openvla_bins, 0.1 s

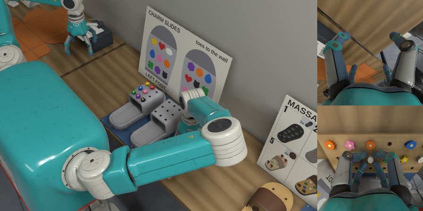R 106 131 1312, 1 69 73, -100 -4 5, 26, tips 0 -20 123, 19 0 123, 0 20 123, -20 0 123. L -303 -233 1485, 0 69 73, 67 54 -51, 109, tips 0 61 123, 61 0 123, 0 -61 123, -61 0 123. Base. Camera 1075, -1 -69 -73

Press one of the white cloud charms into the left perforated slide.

128 128 128 128 128 128 37 128 130 128 126 128 128 128 126 128 130 128 128 128 128 128 128 128 128 219 128 128 128 128 128 128 128 128 128 128 128 128 128 128 128
